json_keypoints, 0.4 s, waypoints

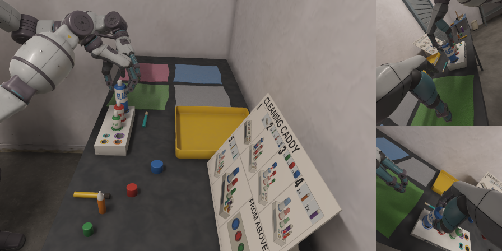R 688 110 141, 1 1 -100, 100 -1 1, 36, tips 22 28 153, 30 84 155, 6 83 154. L 684 320 97, 14 -22 -97, -48 84 -26, 119, tips 21 14 152, 30 -130 154, 6 -130 154. Base. Camera 881 -876 611, 6 84 -54, 100 -3 6
{"right": {"points": [685.8, 108.8, 260.8, 659.8, 110.4, 140.4, 715.3, 109.6, 141.3], "thumb": [21.5, 27.7, 153.3], "index": [29.6, 84.1, 154.9], "middle": [5.9, 83.2, 154.2]}, "left": {"points": [667.8, 346.7, 212.3, 651.1, 378.2, 78.3, 717.4, 261.6, 114.7], "thumb": [21.5, 13.5, 151.9], "index": [29.9, -129.6, 153.6], "middle": [5.8, -130.2, 154.5]}, "base": [0.0, 0.0, 0.000]}

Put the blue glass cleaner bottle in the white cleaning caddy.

{"right": {"points": [684.8, 108.4, 256.0, 666.0, 109.9, 135.8, 706.8, 109.3, 136.3], "thumb": [23.5, 46.8, 149.3], "index": [29.1, 70.2, 151.1], "middle": [6.3, 78.2, 152.7]}, "left": {"points": [667.4, 346.7, 211.8, 650.8, 378.4, 77.8, 717.1, 261.7, 114.1]}, "base": [0.1, 0.1, 0.000]}
